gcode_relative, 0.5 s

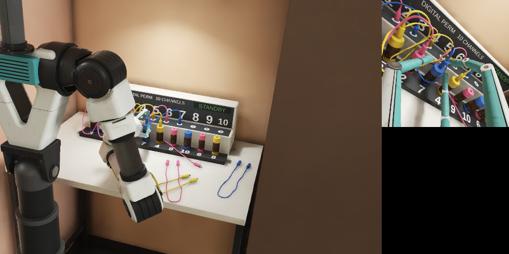R 616 -120 129, 97 -1 -24, 3 -99 16, 40, tips 0 -39 203, 17 10 200, -18 10 200. Base. Camera -887 -645 864, 88 19 -43, 25 -97 8

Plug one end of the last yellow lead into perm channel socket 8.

G91 G1 X-88.7 Y-10.2 Z-11.1 A-35.0 B20.5 C-1.7 S27.6
M100 (thumb) 0.0 14.7 -2.8
M100 (base) 0.2 -0.5 0.0
